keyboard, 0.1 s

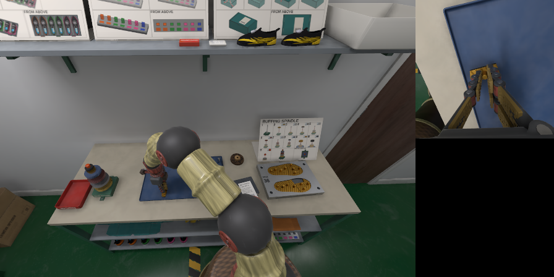R -259 911 473, 0 100 0, 9 0 100, 11. Base. Camera 949, 0 71 70, 100 0 0

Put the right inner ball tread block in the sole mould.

> r5 x6
